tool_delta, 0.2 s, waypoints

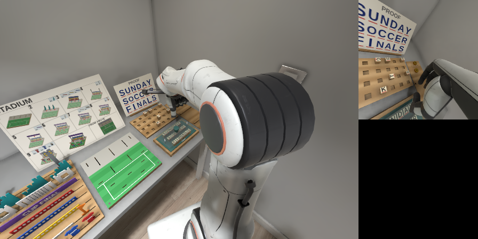R -22 551 627, 7 100 -2, 9 1 100, 16, tips 24 40 154, 24 93 156, 9 62 105, -14 57 93, -31 55 84. Camera 637, 0 70 72, 100 0 0

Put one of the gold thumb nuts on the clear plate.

R506532499498499482499t500500500i500499500m500500500r500499500l501500500
